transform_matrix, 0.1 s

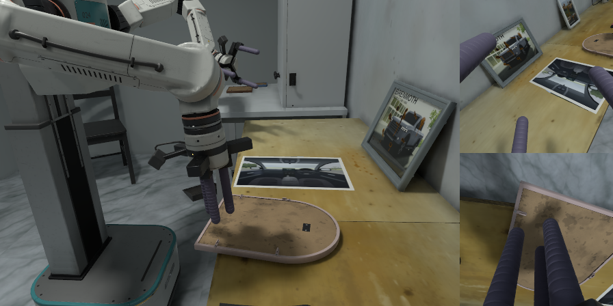R 564 -527 69, 10 -2 -99, -81 58 -9, 27. L 598 57 246, 67 -72 -14, -74 -68 -5, 116. Camera 650 -1023 376, -11 93 -36, 99 10 -5
right matrix: -0.583 -0.806 0.101 0.564 -0.812 0.584 -0.020 -0.527 -0.042 -0.093 -0.995 0.069; gripper: 0.027
left matrix: 0.058 -0.736 0.675 0.598 -0.140 -0.675 -0.724 0.057 0.988 -0.053 -0.142 0.246; gripper: 0.116

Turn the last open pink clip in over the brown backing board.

right matrix: -0.499 -0.866 0.035 0.588 -0.866 0.499 -0.016 -0.484 -0.004 -0.038 -0.999 0.072
left matrix: 0.058 -0.736 0.675 0.599 -0.139 -0.675 -0.724 0.057 0.989 -0.052 -0.142 0.244
